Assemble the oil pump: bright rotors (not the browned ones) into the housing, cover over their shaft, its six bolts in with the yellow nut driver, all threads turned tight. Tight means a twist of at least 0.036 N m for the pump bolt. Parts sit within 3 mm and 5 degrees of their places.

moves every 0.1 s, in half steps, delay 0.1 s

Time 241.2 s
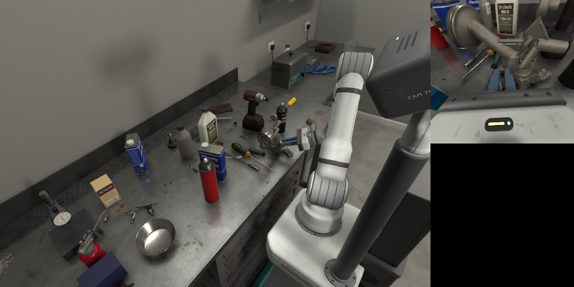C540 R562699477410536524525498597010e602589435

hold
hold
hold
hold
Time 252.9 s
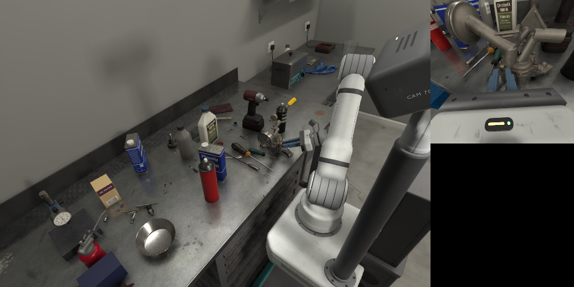C540 R565702476409535522525505597014e606593438

hold
hold
hold
hold
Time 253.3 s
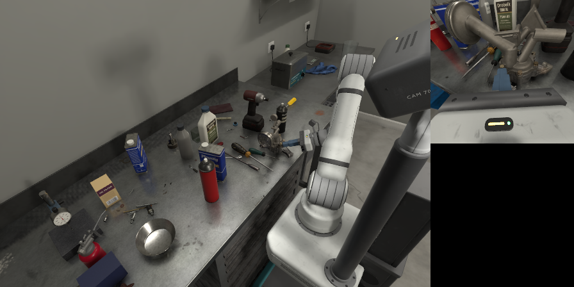C540 R565702477409535522525505597000e606593438

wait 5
R498500502
R496500501
hold
R498498500
R498498502
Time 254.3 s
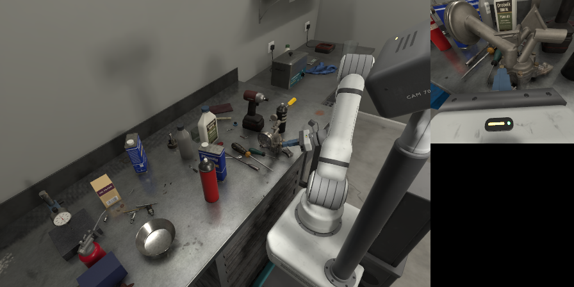C540 R564702477409535522525505597000e605593438

hold
R498500502
R498500500
R498500500
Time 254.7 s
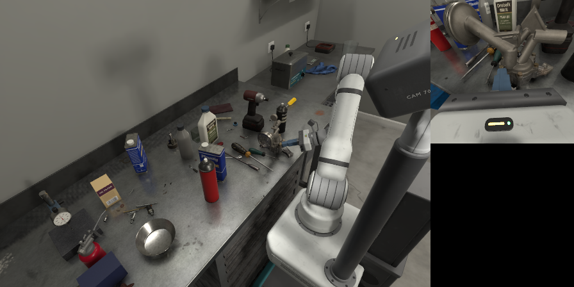C540 R564702477409535522525505597000e605593438

R498500500
hold
hold
hold
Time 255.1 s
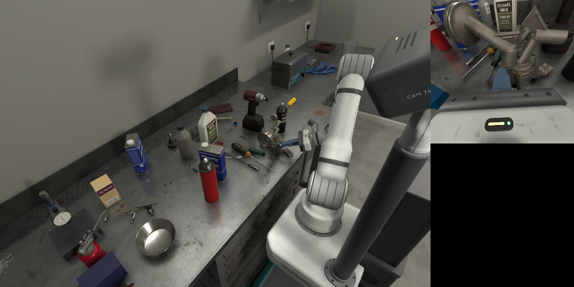C540 R563702477409535522525505597000e605593438

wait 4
R506496499500500500540
R513490497
R522480494
R526474493
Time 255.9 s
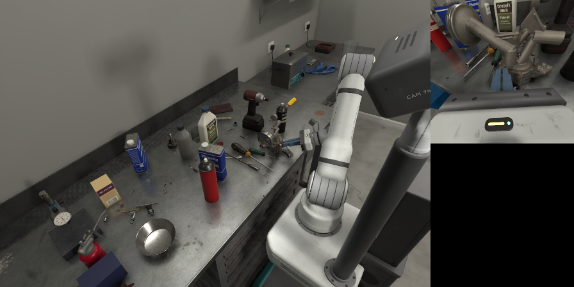C540 R565701476409535522525505597008e605592437

R526476495
R519480496
R511488498
hold
